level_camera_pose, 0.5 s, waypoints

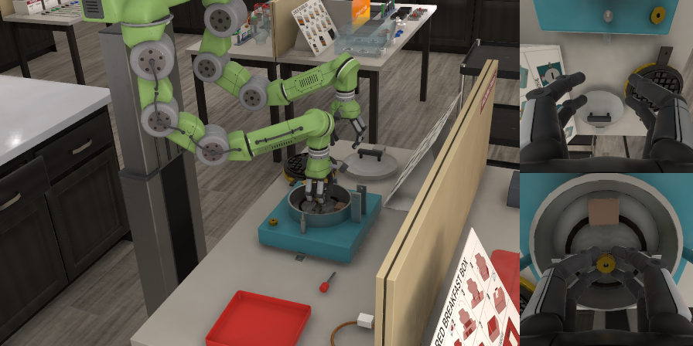R 115 980 1620, 0 100 0, -46 0 -89, 13, tips 18 -15 147, 18 14 146, -18 13 147, -18 -15 147. L 217 891 1827, 0 100 0, -90 0 44, 58, tips 18 37 147, 18 -36 146, -18 -36 146, -18 37 147. Base. Camera 1092, -3 48 88, 100 7 0
R529745655500600500454500411013t500500500i500500500m500500500r500500500 L554723707500600500410500544058t500500500i500500500m500500500r500500500 B500500500

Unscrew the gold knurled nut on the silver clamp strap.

R529745655500600500401500511013m500501500r500501500 Lt500501500i500501500r500501500
